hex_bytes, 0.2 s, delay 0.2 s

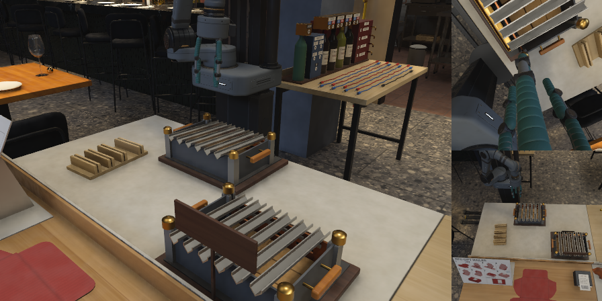R -52 307 1238, -8 100 -2, -45 -5 -89, 61. Base. Camera 544, 0 41 91, 100 0 0

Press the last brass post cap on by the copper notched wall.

8048047FB8008008007F4800800800
